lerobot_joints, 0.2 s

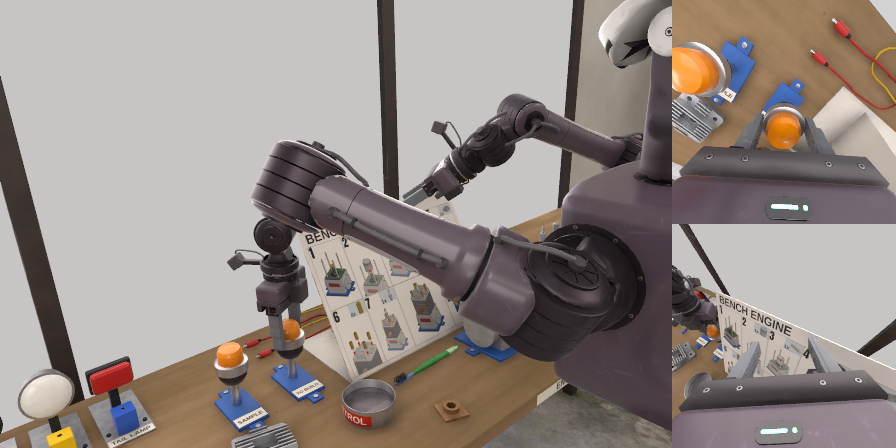R joints 87 47 -62 116 -67 -20 -62, 566 -54 289, 68 45 -58, 55 -83 0, 69. L joints 119 32 -132 80 -69 28 -15, 572 258 101, 0 0 -100, 50 -86 0, 58. Torso joints 663. Base. Camera -197 699 618, 76 -56 -33, -61 -79 -6
{"right_j1.pos": 87.2, "right_j2.pos": 47.2, "right_j3.pos": -61.9, "right_j4.pos": 116.5, "right_j5.pos": -67.4, "right_j6.pos": -20.4, "right_j7.pos": -61.7, "right_grip.pos": 62, "left_j1.pos": 119.2, "left_j2.pos": 31.9, "left_j3.pos": -132.1, "left_j4.pos": 80.1, "left_j5.pos": -68.7, "left_j6.pos": 28.3, "left_j7.pos": -15.3, "left_grip.pos": 52, "t1.pos": 663.2, "forward.pos": 0.0, "left.pos": 0.0, "turn_left.pos": 0.0}

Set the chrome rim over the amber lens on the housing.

{"right_j1.pos": 87.3, "right_j2.pos": 47.2, "right_j3.pos": -61.9, "right_j4.pos": 116.5, "right_j5.pos": -67.6, "right_j6.pos": -20.3, "right_j7.pos": -61.6, "right_grip.pos": 62, "left_j1.pos": 119.3, "left_j2.pos": 32.0, "left_j3.pos": -132.3, "left_j4.pos": 80.6, "left_j5.pos": -68.4, "left_j6.pos": 28.2, "left_j7.pos": -38.8, "left_grip.pos": 47, "t1.pos": 662.3, "forward.pos": -0.1, "left.pos": 0.0, "turn_left.pos": 0.0}
